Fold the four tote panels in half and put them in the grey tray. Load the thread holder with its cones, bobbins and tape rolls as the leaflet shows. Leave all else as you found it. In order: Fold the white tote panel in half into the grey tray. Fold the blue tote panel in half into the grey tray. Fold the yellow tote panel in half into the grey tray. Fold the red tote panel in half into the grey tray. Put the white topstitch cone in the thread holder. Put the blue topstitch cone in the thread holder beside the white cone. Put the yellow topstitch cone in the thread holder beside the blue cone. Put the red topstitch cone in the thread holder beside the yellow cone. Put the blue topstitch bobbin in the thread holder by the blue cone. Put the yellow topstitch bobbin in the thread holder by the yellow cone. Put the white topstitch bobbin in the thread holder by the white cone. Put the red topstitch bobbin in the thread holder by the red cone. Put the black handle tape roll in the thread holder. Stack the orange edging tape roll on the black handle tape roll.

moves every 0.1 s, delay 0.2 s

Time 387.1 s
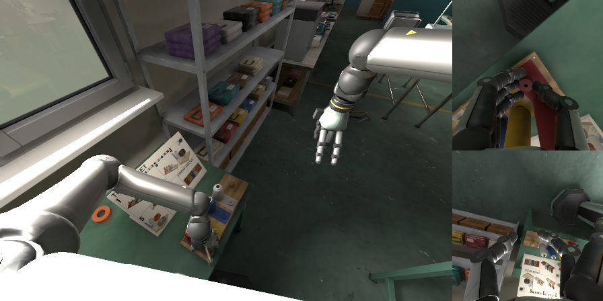C548 R582606356501600503483503401034t500473645i523603629m500525647r477602630e607517286 L477697293500600499406499467019t500517644i523488645m500479647r477488645e412596314

L500503499
L499503499
L499503499
L499503499
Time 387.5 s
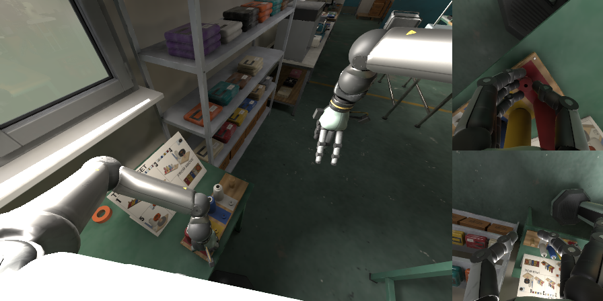C548 R582606356501600503483503401034t500473645i523603629m500525647r477602630e607517286 L477699293500600499406499467019t500517644i523488645m500479647r477488645e412597314

L500503499
L500503499
L500503499
L500503499
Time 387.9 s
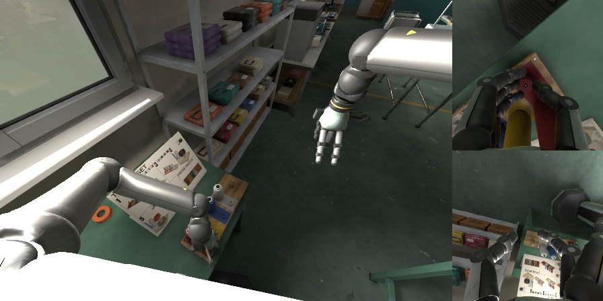C548 R582606356501600503483503401034t500473645i523603629m500525647r477602630e607517286 L477700293500600499406499467019t500517644i523488645m500479647r477488645e412597313

L500503499
L500503499
hold
hold
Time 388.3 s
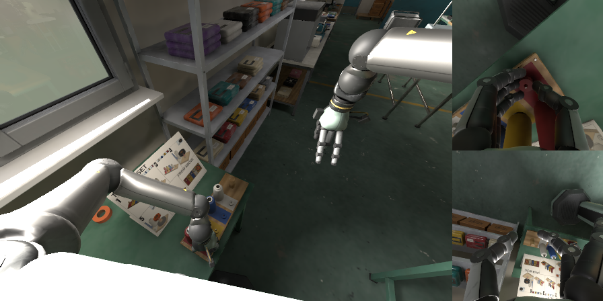C548 R582606356501600503483503401034t500473645i523603629m500525647r477602630e607517286 L477702293500600499406499467019t500517644i523488645m500479647r477488645e413598313

L500500499
hold
hold
Lt500496499m500507498
Lt500501500m500501500
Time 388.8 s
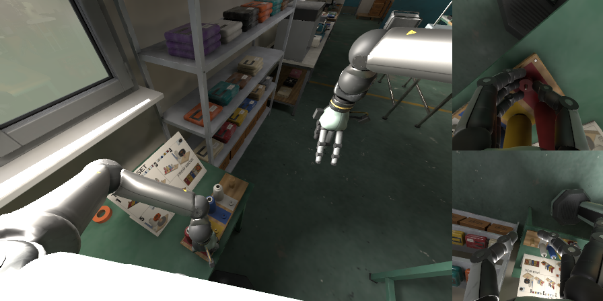C548 R582606356501600503483503401034t500473645i523603629m500525647r477602630e607517286 L477702293500600499406499467019t500517644i523488645m500479646r477488645e413598313

Li500499500m500499500r500499500
hold
Lt500501500i500498500m500499500r500498500
Li500498500m500499500r500498500
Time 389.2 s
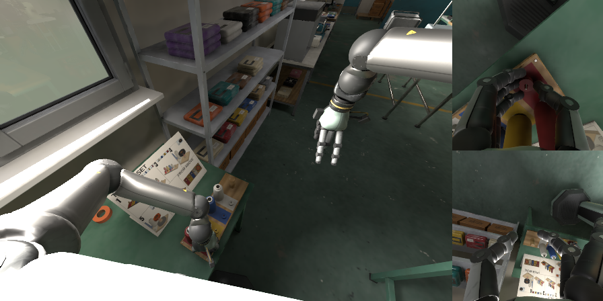C548 R582606356501600503483503401034t500473645i523603629m500525647r477602630e607517286 L477702293500600499406500467023t500519645i523488645m500478647r477488645e413598313

Lt500505500i500494501m500495500r500494501
Lt500510500i500489501m500490500r500489501
Lt500510500i500488502m500489500r500488502
Li500490501m500491500r500490501
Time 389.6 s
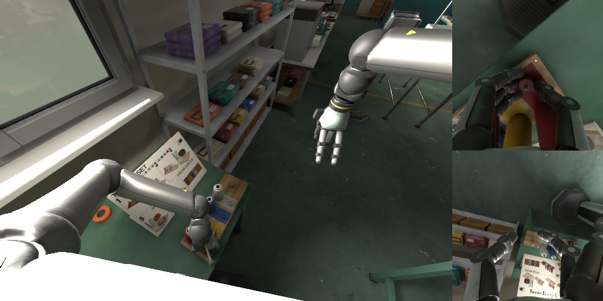C548 R582606356501600503483503401034t500473645i523603629m500525647r477602630e607517286 L477702293500600499406500467030t500522645i523483645m500474647r477482645e413598313

Lm500494500
hold
Li500498500
hold
L499496499m500500499
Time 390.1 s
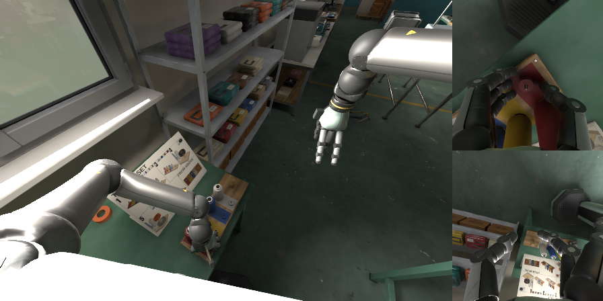C548 R582606356501600503483503401034t500473645i523603629m500525647r477602630e607517286 L477702293500600499406500467046t500529645i523473646m500466647r477473646e413598313

L499491499501500500500m500501500
L499485498m500503500
L499482497501501500500m500504500e500491506
L498480491m500504500e500491506
L495479481500500500500m500504500e499494503
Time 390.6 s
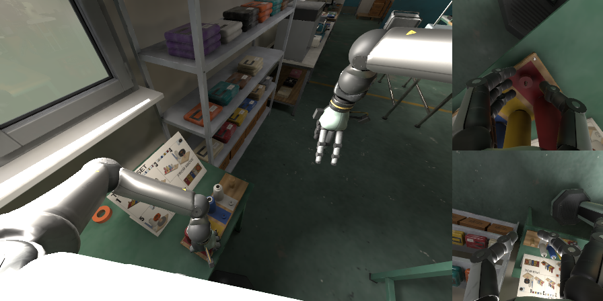C548 R582606356501600503483503401034t500473645i523603629m500525647r477602630e607517286 L477698292500600500406500467045t500530645i523472646m500467646r477473646e412596314

L491482475
L487487476
L485491477m500501500
L484493479
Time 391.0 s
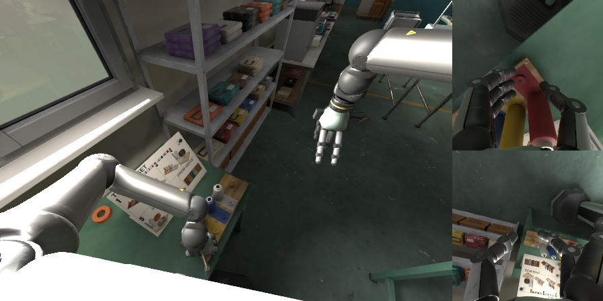C548 R582606356501600503483503401034t500473645i523603629m500525647r477602630e607517286 L474690285500600501405500467041t500530645i523472646m500471646r477472646e410595314

L485496482
L488498486
L492499491
L496499496
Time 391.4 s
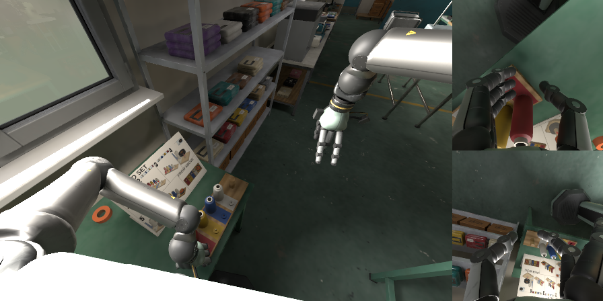C548 R582606356501600503483503401034t500473645i523603629m500525647r477602630e608517286 L467688276500600501405500468040t500530645i523472646m500472646r477472646e406595312

hold
hold
hold
hold
L494499497t500504500i500496500m500497500r500496500
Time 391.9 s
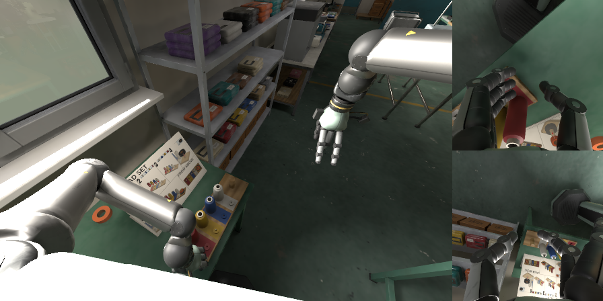C548 R582606356501600503483503401034t500473645i523603629m500525647r477602630e607517286 L466687275500600500405500467040t500530645i523472646m500472646r477472646e405595311

L487498495500499500500t500507500i500493500m500493500r500492500
L480498492501498500500t500510500i500490500m500490500r500489500
L474498490501498500500t500512500i500489500m500489500r500488500e472491488
L469498490501498500500t500513500i500488500m500488500r500488500
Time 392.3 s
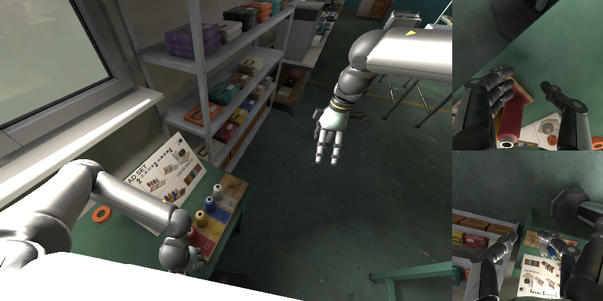C548 R582606356501600503483503401034t500473645i523603629m500525647r477602630e607517286 L461687274500600501406500466050t500534645i523466646m500466646r477466646e399594308

L467497492501498500500t500513500i500488500m500488500r500488500
L466498492501498500500t500513500i500488500m500488500r500488500
L466499494501498500500t500513500i500488500m500488500r500488500
L466499495501497501500t500514500i500488500m500488500r500488500
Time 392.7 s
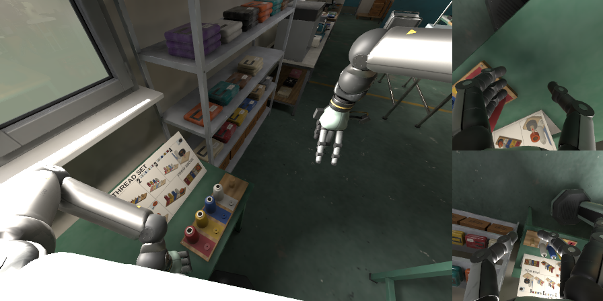C548 R582606356501600503483503401034t500473645i523603629m500525647r477602630e608517286 L447686270500600502407500463078t500548645i523453647m500453647r477452647e381587298

L465499497501497501500t500511500i500488500m500488500r500488500
L465500498502497500500t500511500i500488500m500488500r500488500
L465500498502498500500t500511500i500490500m500490500r500490500
L465500500502498501500t500509500i500491500m500491500r500491500
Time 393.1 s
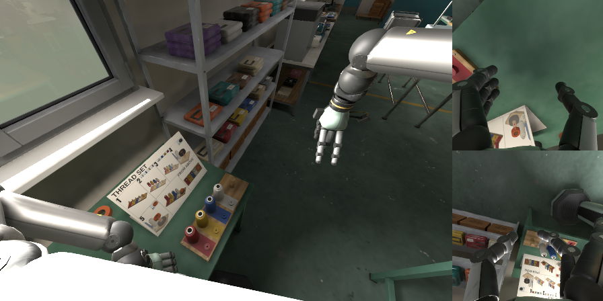C548 R582606357501600503483503401034t500473645i523603629m500525647r477602630e608517286 L431686269498600504409500459106t500561645i523438647m500438647r477438647e365575280

L465501501501497500500t500506500
L466501503501497500500t500506499
L466501504502498501500t500503500
L467501506502498501500
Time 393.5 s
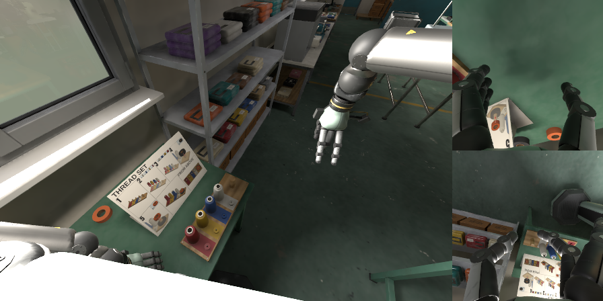C548 R582606357501600503483503401034t500473645i523603629m500525647r477602630e608517286 L416686271497600506410500455124t500570645i523429647m500429647r477429647e357563266

L467501508502497501500t500501500
L468502510502497501500
L469502511502497501500
L469502513502497501500
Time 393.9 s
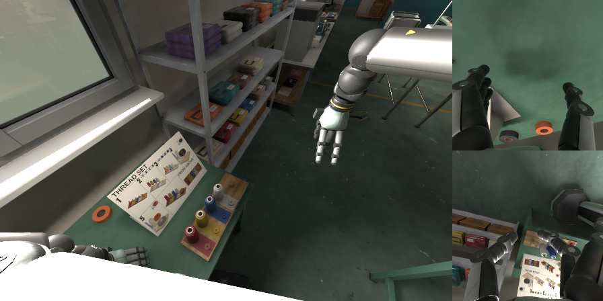C548 R582606357501600503483503401034t500473645i523603629m500525647r477602630e608517287 L401687275496600508412500452126t500573645i523429647m500429647r477429647e355555258

L469503514502497501500
L469503514502497501500
L468503514502497501500
L468504514502497501500
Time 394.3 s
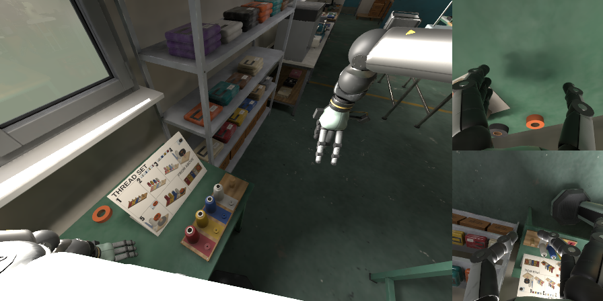C548 R582606357501600503483503401034t500473645i523603629m500525647r477602630e608517286 L387689281494599511415500448126t500573645i523429647m500429647r477429647e354552254

L469504514501497502500
L471503515501497502500
L473503516502497501500
L473503516502497501500
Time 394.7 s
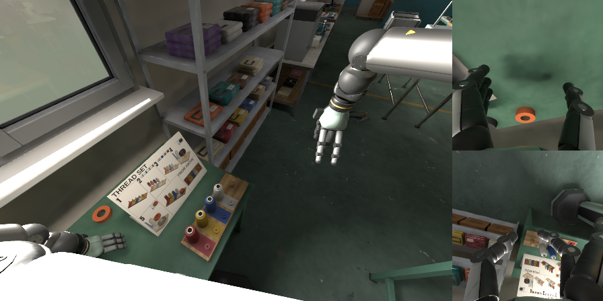C548 R582606357501600503483503401034t500473645i523603629m500525647r477602630e608517286 L373691288492599512417500444126t500573645i523429647m500429647r477429647e354551254

L476503518502497502500
L479503523502497502500
L481503527502497502500
L484503531502497502500
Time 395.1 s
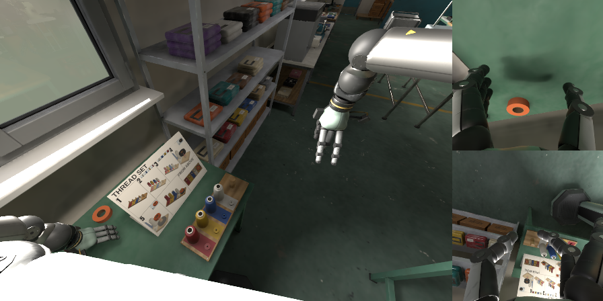C548 R582606357501600503483503401034t500473645i523603629m500525647r477602630e608517286 L362692297489598515420500440126t500573645i523429647m500429647r477429647e354553256

L487502535502497502500
L490502536502497502500
L493502536502497501500
L496502533502497501500
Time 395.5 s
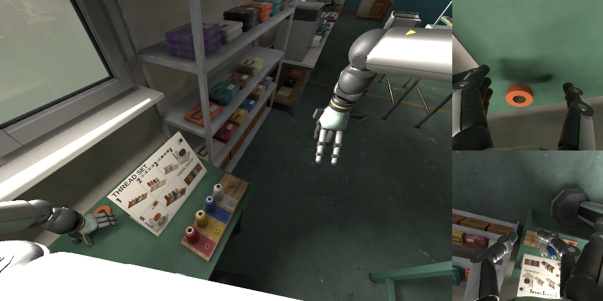C548 R582606357501600503483503401034t500473645i523603629m500525647r477602630e608517286 L356694312486598517423500437126t500573645i523429647m500429647r477429647e356558262

L498501531502497502500
L500500531502498502500
L503500532e509511524
L505500533501499502500
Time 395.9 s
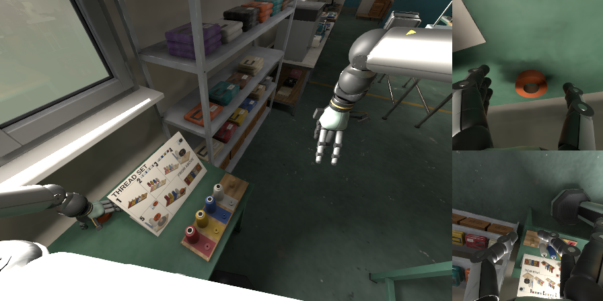C548 R582606357501600503483503401034t500473645i523603629m500525647r477602630e608517286 L354695327484597519425501434126t500573645i523429647m500429647r477429647e358563270

L507499535502499502500
L509500533
L510500534501499501500
L511500534501499502500
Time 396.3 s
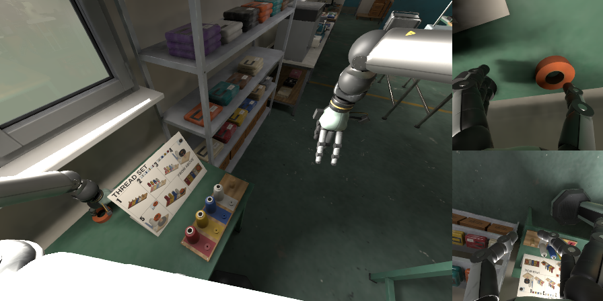C548 R582606356501600503483503401034t500473645i523603629m500525647r477602630e608518286 L357696342482596520426501433126t500573645i523429647m500429647r477429647e363568279

L511500534501499502500
L512500535501499501500
L514500535
L514501535e525511530
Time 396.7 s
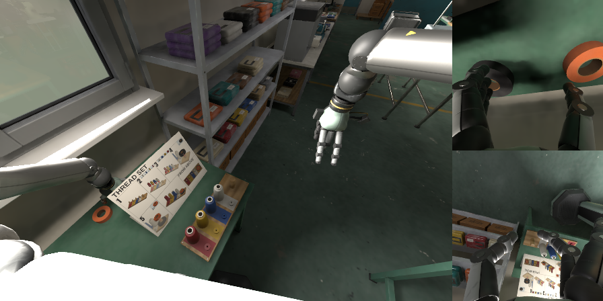C548 R582606356501600503483503401034t500473645i523603629m500525647r477602630e608517286 L361696358481596521427500431126t500573645i523429647m500429647r477429647e370573290

L514502534
L511502528
L508504519
L504507510500500500500
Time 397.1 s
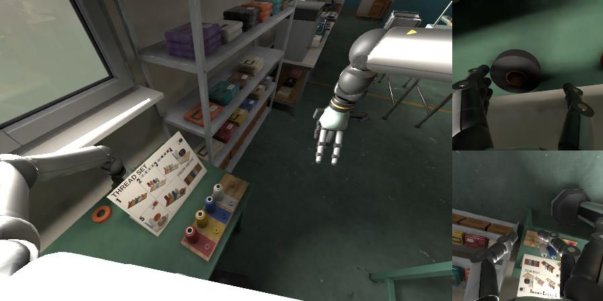C548 R582606356501600503483503401034t500473645i523603629m500525647r477602630e608517285 L367697373481596521427500431126t500573645i523429647m500429647r477429647e380578301

L501509504499500499500
L500506500
hold
hold
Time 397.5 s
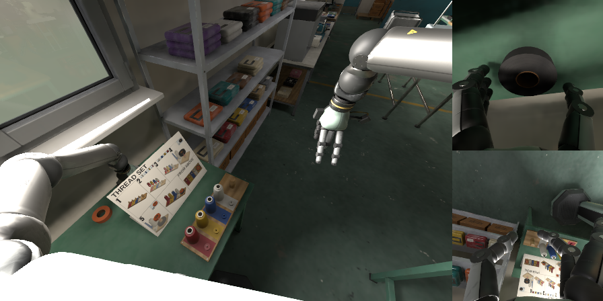C548 R582606356501600503483503401034t500473645i523603629m500525647r477602630e608517285 L368701376482596520427500431126t500573645i523429647m500429647r477429647e386582305

hold
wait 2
L502497498
L503497498
hold
